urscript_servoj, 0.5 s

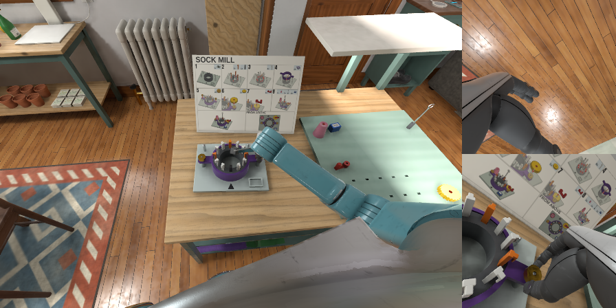R joints 15 25 -27 107 -6 -87 64, 460 -267 853, 1 0 -100, 83 -56 1, 12, tips 13 28 125, 16 65 126, 6 45 70. L joints -44 15 -2 65 2 -54 1, -259 381 640, -95 20 -25, -27 -9 96, 96, tips 15 12 123, 21 -106 124, 4 -106 125. Torso joints 379. Base. Head -21 54. Camera 113 -26 1426, 55 -21 -81, -36 -93 0
servoj([0.2584, 0.4374, -0.4765, 1.8595, -0.1057, -1.5122, 1.1084]) # right
rq_move(222) # right
set_thumb([0.013, 0.028, 0.125]) # right
set_index([0.016, 0.065, 0.126]) # right
set_middle([0.006, 0.045, 0.070]) # right
servoj([-0.7692, 0.2636, -0.0395, 1.1293, 0.0404, -0.9441, 0.0128]) # left
rq_move(0) # left
set_thumb([0.015, 0.012, 0.123]) # left
set_index([0.021, -0.106, 0.124]) # left
set_middle([0.004, -0.106, 0.125]) # left
set_torso([0.379])
set_base([0.000, 0.000, 0.0000])
set_head([-0.3641, 0.9422])

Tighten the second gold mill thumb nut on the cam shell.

servoj([0.2591, 0.4361, -0.4768, 1.8581, -0.1054, -1.5113, 1.1092]) # right
rq_move(212) # right
set_thumb([0.005, 0.026, 0.124]) # right
set_index([0.025, 0.067, 0.125]) # right
set_base([0.000, 0.000, 0.0002])
